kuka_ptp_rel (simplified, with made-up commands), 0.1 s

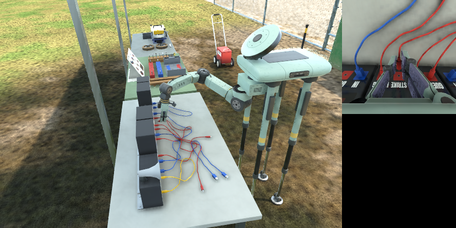R joints 57 108 -86 95 102 -84 38, 784 -70 884, 17 0 -98, -2 100 0, 12. Torso joints 572. Base. Camera 831 1345 1808, -7 -85 -53, -99 12 -7

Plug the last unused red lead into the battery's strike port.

GRIP(0.0)
